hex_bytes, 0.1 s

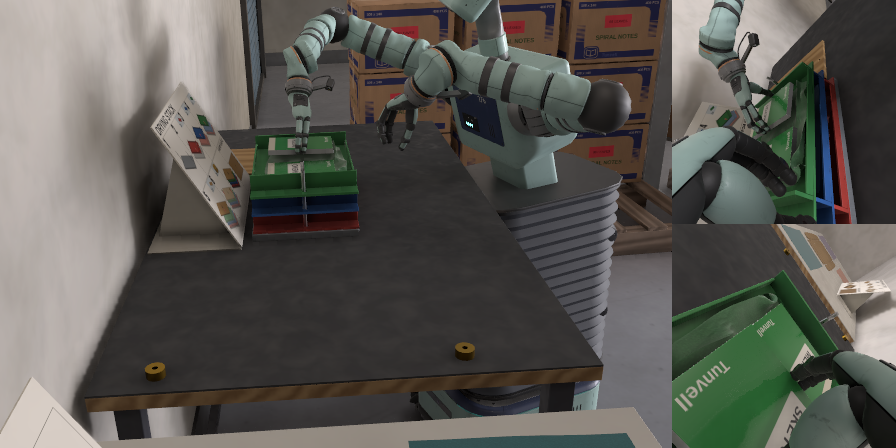R -97 489 1635, -12 99 -1, 6 0 -100, 81, tips 13 -15 101, 17 93 102, 4 93 102. L 105 422 1407, -18 98 -1, 61 10 -78, 28, tips 13 -19 104, 18 -59 105, 3 -59 105. Base. Camera 1444, -1 39 92, 100 3 0

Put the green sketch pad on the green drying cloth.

8017FF81580080080002280D8057FC800800800800800800800800800800800800A8A800800800800800800800800800800800800
